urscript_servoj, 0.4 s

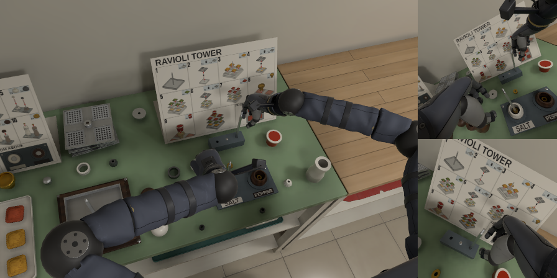R joints 93 34 -102 81 72 -51 63, 674 -130 119, -5 24 -97, 100 -4 -6, 13, tips 15 27 124, 15 66 125, 6 44 75, -10 40 66, -21 39 60. L joints 109 33 -111 120 57 -65 105, 511 45 167, 3 -21 -98, -100 -5 -3, 19, tips 15 -23 124, 16 -71 126, 7 -44 74, -10 -40 66, -22 -39 59. Torso joints 709. Base. Camera 158 266 1015, 46 -24 -85, -35 -93 7
servoj([1.6295, 0.5977, -1.7796, 1.4214, 1.2584, -0.8842, 1.1023]) # right
rq_move(222) # right
set_thumb([0.015, 0.027, 0.124]) # right
set_index([0.015, 0.066, 0.125]) # right
set_middle([0.006, 0.044, 0.075]) # right
set_ring([-0.010, 0.040, 0.066]) # right
set_little([-0.021, 0.039, 0.060]) # right
servoj([1.9078, 0.5774, -1.9354, 2.0975, 0.9999, -1.1308, 1.8317]) # left
rq_move(204) # left
set_thumb([0.015, -0.023, 0.124]) # left
set_index([0.016, -0.071, 0.126]) # left
set_middle([0.007, -0.044, 0.074]) # left
set_ring([-0.010, -0.040, 0.066]) # left
set_little([-0.022, -0.039, 0.059]) # left
set_torso([0.709])
set_base([0.000, 0.000, 0.0000])

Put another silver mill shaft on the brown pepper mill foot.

servoj([1.6153, 0.5425, -1.7757, 1.4023, 1.2224, -0.8947, 1.1505]) # right
rq_move(221) # right
set_thumb([0.015, 0.027, 0.125]) # right
set_index([0.015, 0.067, 0.126]) # right
set_middle([0.006, 0.043, 0.075]) # right
set_thumb([0.015, -0.024, 0.124]) # left
set_little([-0.021, -0.039, 0.059]) # left
